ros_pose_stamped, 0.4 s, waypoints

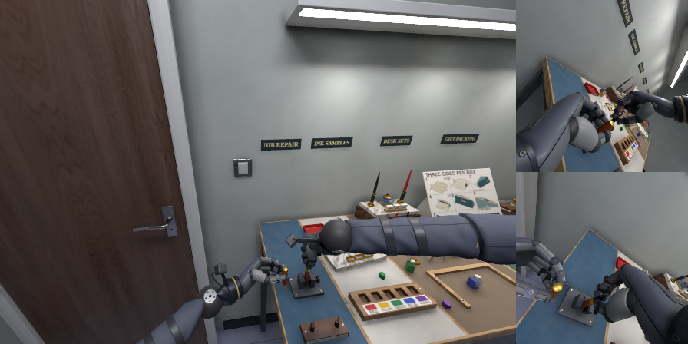R 531 -253 116, 0 0 -100, 99 -14 0, 3, tips 15 36 123, 24 54 125, 6 54 125, -10 40 58, -21 40 53. L 519 -163 106, -29 -96 -5, -96 29 0, 12, tips 15 -32 124, 21 -58 125, 4 -59 125, -12 -57 121, -27 -55 109. Base. Camera 142 -17 593, 92 -16 -36, -18 -98 0
right_pose: {position: {x: 0.5314, y: -0.2528, z: 0.1157}, orientation: {x: -0.754, y: -0.657, z: 0.002, w: 0.001}}
right_gripper: {position: 0.0027}
right_thumb: {thumb_x: 0.0150, thumb_y: 0.0362, thumb_z: 0.1235}
right_index: {index_x: 0.0238, index_y: 0.0537, index_z: 0.1254}
right_middle: {middle_x: 0.0058, middle_y: 0.0540, middle_z: 0.1248}
right_ring: {ring_x: -0.0097, ring_y: 0.0403, ring_z: 0.0584}
right_little: {little_x: -0.0213, little_y: 0.0403, little_z: 0.0531}
left_pose: {position: {x: 0.5190, y: -0.1628, z: 0.1056}, orientation: {x: 0.432, y: -0.582, z: 0.412, w: 0.553}}
left_gripper: {position: 0.0117}
left_thumb: {thumb_x: 0.0150, thumb_y: -0.0319, thumb_z: 0.1240}
left_index: {index_x: 0.0208, index_y: -0.0583, index_z: 0.1252}
left_middle: {middle_x: 0.0041, middle_y: -0.0589, middle_z: 0.1251}
left_ring: {ring_x: -0.0118, ring_y: -0.0573, ring_z: 0.1213}
left_little: {little_x: -0.0271, little_y: -0.0553, little_z: 0.1095}
base: {forward: 0.0000, left: 0.0000, turn_left: 0.000}

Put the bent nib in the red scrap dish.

right_pose: {position: {x: 0.5307, y: -0.2530, z: 0.1168}, orientation: {x: -0.511, y: -0.859, z: -0.001, w: 0.002}}
right_gripper: {position: 0.0000}
right_thumb: {thumb_x: 0.0160, thumb_y: 0.0472, thumb_z: 0.1205}
right_index: {index_x: 0.0218, index_y: 0.0467, index_z: 0.1234}
right_middle: {middle_x: 0.0059, middle_y: 0.0478, middle_z: 0.1226}
right_ring: {ring_x: -0.0097, ring_y: 0.0411, ring_z: 0.0570}
right_little: {little_x: -0.0213, little_y: 0.0413, little_z: 0.0511}
left_pose: {position: {x: 0.5192, y: -0.1626, z: 0.1057}, orientation: {x: 0.432, y: -0.581, z: 0.412, w: 0.553}}
left_gripper: {position: 0.0000}
left_thumb: {thumb_x: 0.0156, thumb_y: -0.0431, thumb_z: 0.1205}
left_index: {index_x: 0.0200, index_y: -0.0502, index_z: 0.1226}
left_middle: {middle_x: 0.0043, middle_y: -0.0561, middle_z: 0.1239}
left_ring: {ring_x: -0.0117, ring_y: -0.0567, ring_z: 0.1211}
left_little: {little_x: -0.0270, little_y: -0.0553, little_z: 0.1095}
base: {forward: -0.0001, left: 0.0000, turn_left: 0.000}
